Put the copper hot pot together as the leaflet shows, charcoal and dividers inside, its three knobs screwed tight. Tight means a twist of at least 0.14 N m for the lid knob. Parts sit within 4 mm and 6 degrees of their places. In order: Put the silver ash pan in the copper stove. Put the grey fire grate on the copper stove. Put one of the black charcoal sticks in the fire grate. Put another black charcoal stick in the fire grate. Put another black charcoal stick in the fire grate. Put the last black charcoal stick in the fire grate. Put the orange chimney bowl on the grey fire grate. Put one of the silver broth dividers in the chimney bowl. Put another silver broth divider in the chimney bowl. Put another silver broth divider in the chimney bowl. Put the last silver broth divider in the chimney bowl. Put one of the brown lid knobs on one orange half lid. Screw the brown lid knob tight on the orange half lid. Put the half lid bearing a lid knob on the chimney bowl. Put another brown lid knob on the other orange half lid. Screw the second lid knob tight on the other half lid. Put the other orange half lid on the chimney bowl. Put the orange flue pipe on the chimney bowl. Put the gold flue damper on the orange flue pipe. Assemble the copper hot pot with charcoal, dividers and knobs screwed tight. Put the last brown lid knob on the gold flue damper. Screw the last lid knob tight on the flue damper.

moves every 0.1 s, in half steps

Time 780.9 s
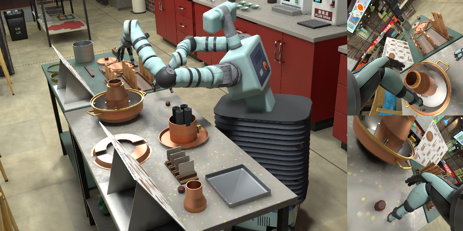C526 R470713766500600501405499532081t513489603i518589604m504590605e512672833 L432657730500600501565501424081t513511603i518411604m503410606e480655665

hold
hold
hold
hold
hold
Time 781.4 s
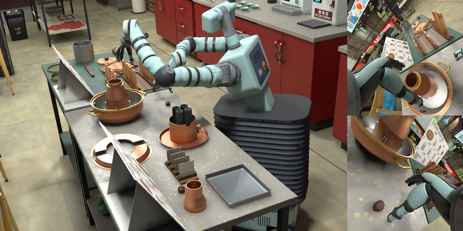C526 R470714768500600500405500532081t513489603i518589604m504590605e512672833 L431658732500600501565500424081t513511603i518411604m503410606e480655665

hold
hold
hold
hold
hold
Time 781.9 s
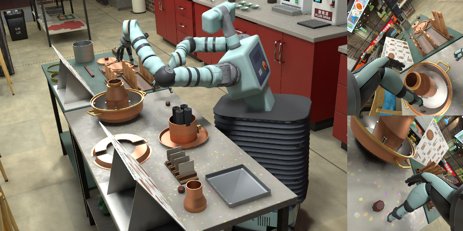C526 R469714768500600500405500532081t513489603i518589604m504590605e512672833 L431658733501600501565500424081t513511603i518411604m503410606e480655665

hold
hold
hold
B504496499
B513486498
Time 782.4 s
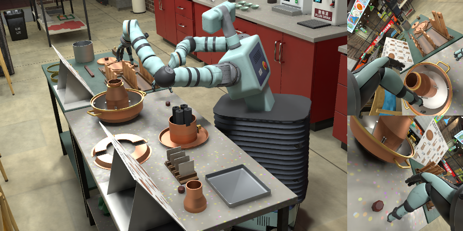C526 R469714769500600500405500532081t513489603i518589604m504590605e512672834 L431658734500600501565501424081t513511603i518411604m503410606e480655666

B522477497
B525474496
B521478497
B512488498
hold
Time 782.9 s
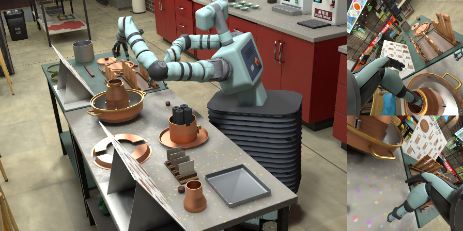C526 R463715786500600499406501533081t513489603i518589604m504590605e507672849 L424658752501600500564499423081t513511603i518411604m503410606e473655681

hold
hold
hold
hold
hold
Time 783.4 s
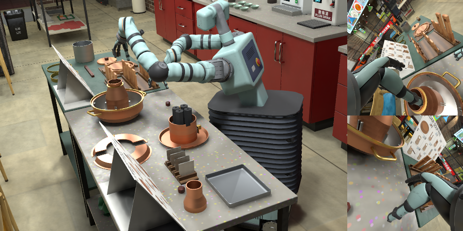C526 R464714785500600500406500533081t513489603i518589604m504590605e507672849 L425658750501600500564500423081t513511603i518411604m503410606e473655681

hold
hold
hold
hold
hold
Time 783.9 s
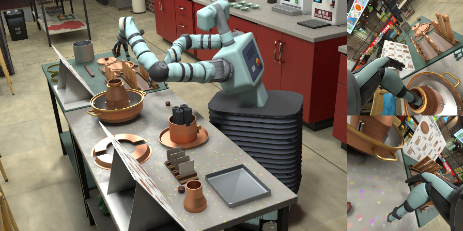C526 R464714785500600500406500533081t513489603i518589604m504590605e507672849 L425658750501600500564500423081t513511603i518411604m503410606e473655681

hold
hold
hold
hold
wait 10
B498503500
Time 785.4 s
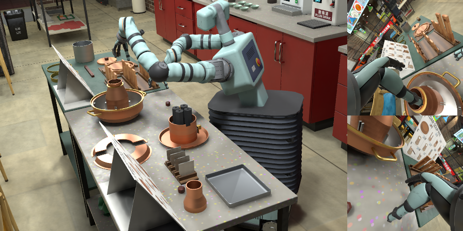C526 R464714784500600500406500533081t513489603i518589604m504590605e507672849 L425658750501600501564500423081t513511603i518411604m503410606e473655681

B490511501
B480521502
B476526502
B479523502
B488513502
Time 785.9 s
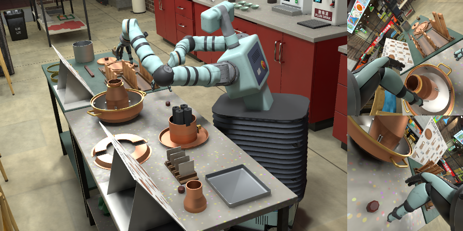C526 R469713769500600501405499532081t513489603i518589604m504590605e511672835 L431657733500600501564501423081t513511603i518411604m503410606e479655667

hold
hold
hold
hold
hold
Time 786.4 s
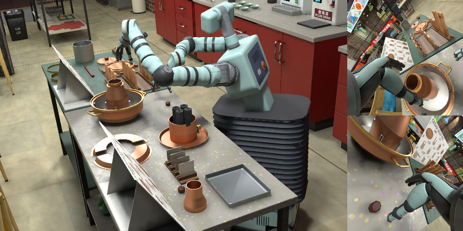C526 R468715770500600499405500532081t513489603i518589604m504590605e511672834 L430658735501600500564500423081t513511603i518411604m503410606e479655666

hold
hold
hold
hold
hold
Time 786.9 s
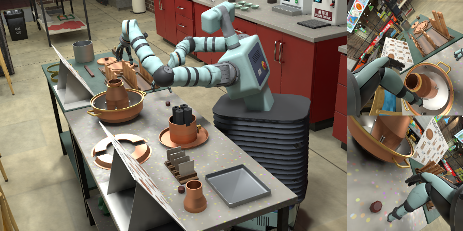C526 R469714770500600500405500532081t513489603i518589604m504590605e511672834 L430658734501600500564500423081t513511603i518411604m503410606e479655666

hold
hold
hold
B503497500
B510487500
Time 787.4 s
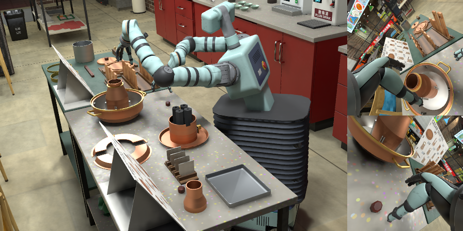C526 R469714770500600500405500532081t513489603i518589604m504590605e511672835 L430658734500600501564500423081t513511603i518411604m503410606e479655667

B518476501
B522472501
B519476501
B511487500
hold
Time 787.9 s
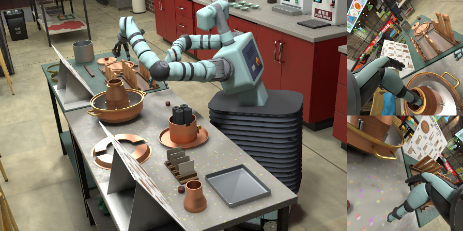C526 R464715786500600499405501532081t513489603i518589604m504590605e507672849 L425658751501600499565499424081t513511603i518411604m503410606e475655681

hold
hold
hold
hold
hold
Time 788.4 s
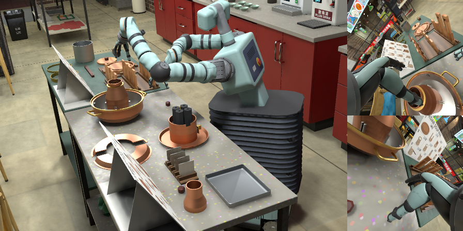C526 R464714784500600500405500532081t513489603i518589604m504590605e507672849 L426658749501600500565500424081t513511603i518411604m503410606e475655681

hold
hold
hold
hold
hold
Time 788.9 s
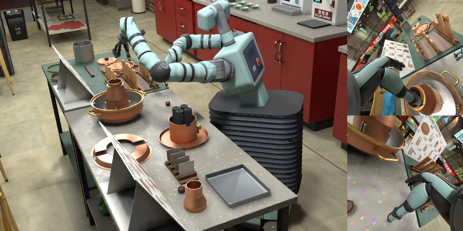C526 R465714784500600500405500532081t513489603i518589604m504590605e507672848 L426658748501600501565500424081t513511603i518411604m503410606e475655681

hold
hold
hold
hold
hold
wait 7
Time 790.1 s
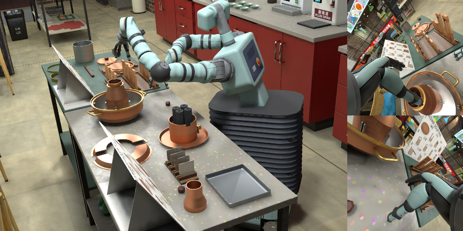C526 R464714784500600500405500532081t513489603i518589604m504590605e507672848 L426658748501600501565500424081t513511603i518411604m503410606e475655681

B497504500
B489514500
B481525500
B478529501
B481525501
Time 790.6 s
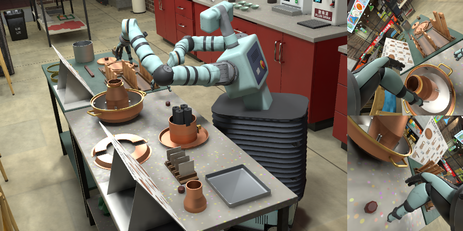C526 R468714770500600500405500532081t513489603i518589604m504590605e510672837 L430658734500600501565501424081t513511603i518411604m503410606e478655669

B489514501
hold
hold
hold
hold
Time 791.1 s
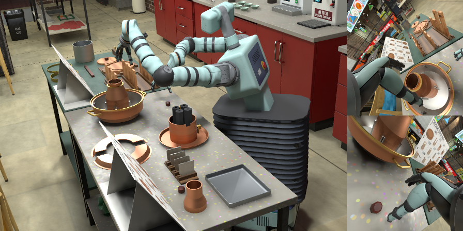C526 R468714769500600499405500532081t513489603i518589604m504590605e511673833 L430658734501600500565500424081t513511603i518411604m503410606e479655665

hold
hold
hold
hold
hold
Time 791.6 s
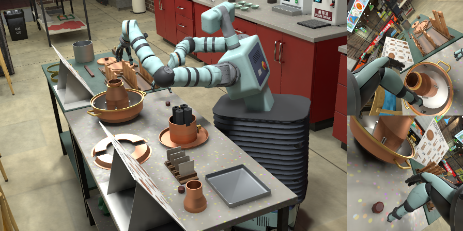C526 R468714768500600500405500532081t513489603i518589604m504590605e511672833 L430658733501600500565500424081t513511603i518411604m503410606e479655665

hold
hold
hold
B501499500
B506493500
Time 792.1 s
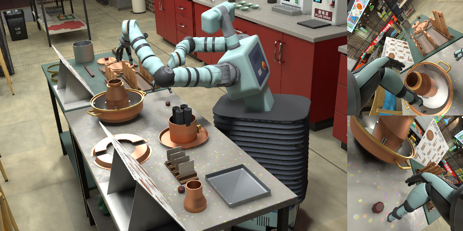C526 R469714768500600500405500532081t513489603i518589604m504590605e511672833 L430658733501600501565500424081t513511603i518411604m503410606e479655665

B515482500
B522474500
B523473500
B517480500
hold
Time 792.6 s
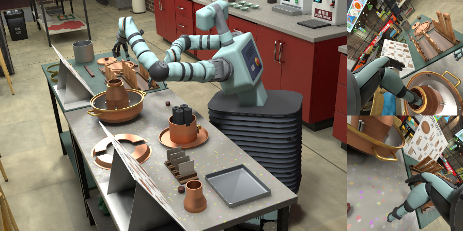C526 R463715785501600499405501532081t513489603i518589604m504590605e506673848 L424658750501600499565499424081t513511603i518411604m503410606e474655680

hold
hold
hold
hold
hold
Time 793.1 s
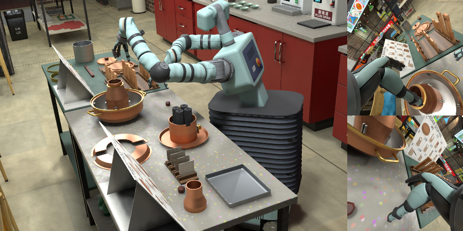C526 R464714783500600500405500532081t513489603i518589604m504590605e506672848 L425658748501600500565500424081t513511603i518411604m503410606e474655680

hold
hold
hold
hold
hold
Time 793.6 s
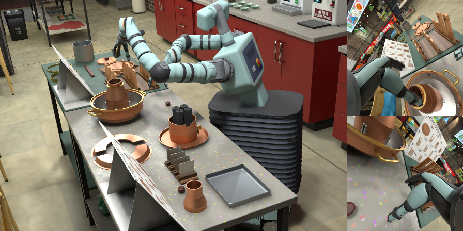C526 R464714783500600500405500532081t513489603i518589604m504590605e506672848 L425658747501600501565500424081t513511603i518411604m503410606e474655680

hold
hold
hold
hold
hold
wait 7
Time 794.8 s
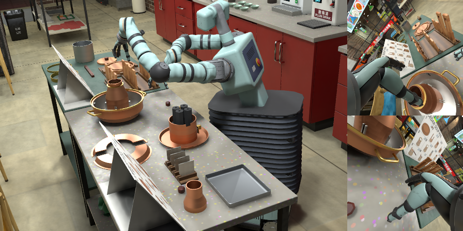C526 R464714783500600500405500532081t513489603i518589604m504590605e506672848 L425658747501600501565500424081t513511603i518411604m503410606e474655680

B498502500
B491510500
B483521499
B478528499
B479526500
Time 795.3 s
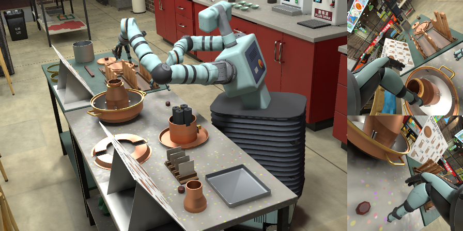C526 R467714773500600500405500532081t513489603i518589604m504590605e509672838 L428658738500600500565500424081t513511603i518411604m503410606e478655670

B487516500
hold
hold
hold
hold
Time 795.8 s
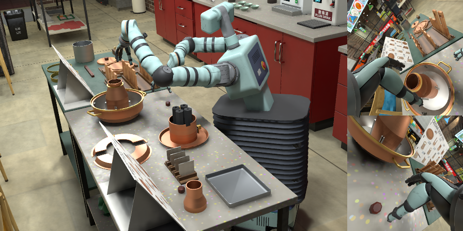C526 R468715770500600499405501532081t513489603i518589604m504590605e511673834 L429658735501600500565499424081t513511603i518411604m503410606e478655666

hold
hold
hold
hold
hold
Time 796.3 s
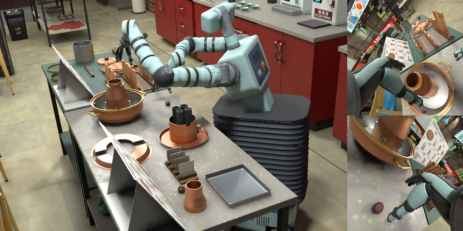C526 R468714768500600500405500532081t513489603i518589604m504590605e511672833 L430658733501600500565500424081t513511603i518411604m503410606e479655665

hold
hold
hold
hold
B506494500
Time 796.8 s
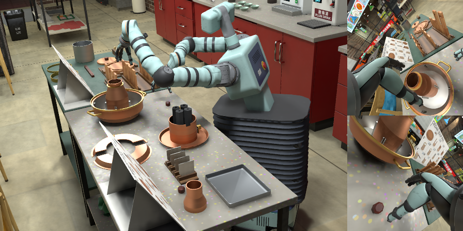C526 R468714768500600500405500532081t513489603i518589604m504590605e511672833 L430658733501600501565500424081t513511603i518411604m503410606e479655665

B516484499
B523476499
B524475499
B519481499
hold
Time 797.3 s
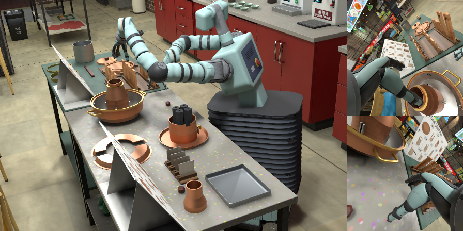C526 R462715784500600499405501533081t513489603i518589604m504590605e505673847 L423659750501600500564499423081t513511603i518411604m503410606e473655680

hold
hold
hold
L496502512
hold
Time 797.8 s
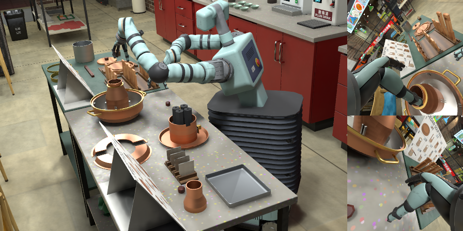C526 R463714783500600500405500532081t513489603i518589604m504590605e505672848 L424658748501600501564500423081t513511603i518411604m503410606e473655680

hold
hold
hold
hold
hold
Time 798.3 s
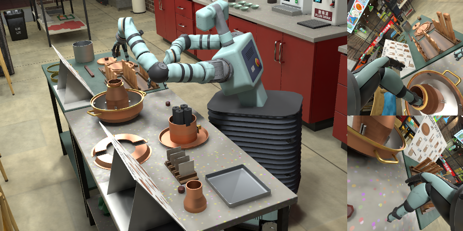C526 R463714783500600500405500532081t513489603i518589604m504590605e505672847 L424658747500600501564500423081t513511603i518411604m503410606e473655680

hold
hold
hold
hold
hold
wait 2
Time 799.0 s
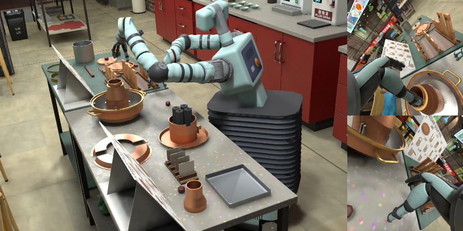C526 R463714783500600500405500532081t513489603i518589604m504590605e505672847 L424658748501600501564500423081t513511603i518411604m503410606e473655680

hold
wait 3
B499501500
B492506500
B481514499
B474520498
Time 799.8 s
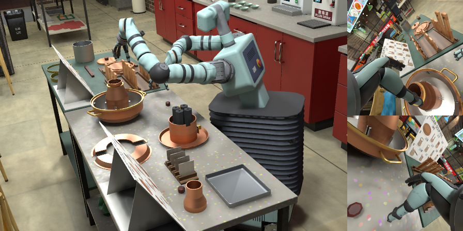C526 R466715778500600499405501533081t513489603i518589604m504590605e508672843 L427658743501600500564499423081t513511603i518411604m503410606e475655675

B474521499
B482514500
hold
hold
hold
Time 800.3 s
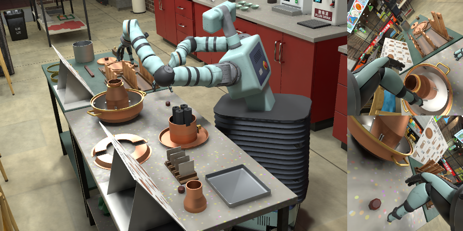C526 R470714771500600500406500533081t513489603i518589604m504590605e513673835 L431658736501600500564500423081t513511603i518411604m503410606e479655668

hold
hold
hold
hold
hold
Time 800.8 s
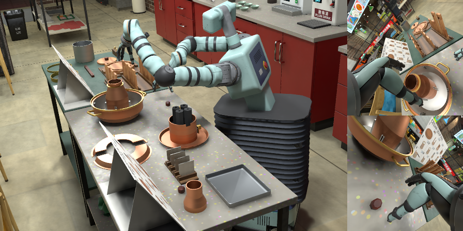C526 R470714770500600500405500533081t513489603i518589604m504590605e513672835 L431658735500600501564500423081t513511603i518411604m503410606e480655667

hold
hold
hold
hold
hold
